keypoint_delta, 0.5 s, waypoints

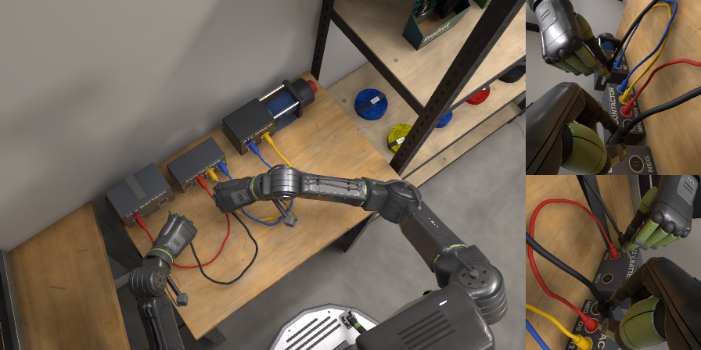R -94 1289 430, -36 80 49, -84 -5 -54, 2, tips 17 35 124, 16 59 126, 6 45 63, -10 43 56, -22 42 51. L -206 1294 348, -26 79 56, -76 19 -62, 2, tips 14 -35 124, 16 -59 125, 7 -45 63, -10 -43 56, -22 -42 51. Base. Camera 1408, 1 94 35, 100 -1 0

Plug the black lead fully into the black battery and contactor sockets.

R451570485484500490493501492t503529487i506471486m500499500r500500500l501499501 L486567510517496514512497506t504489496i502511496m500499499r500500500l500500500 B500500500
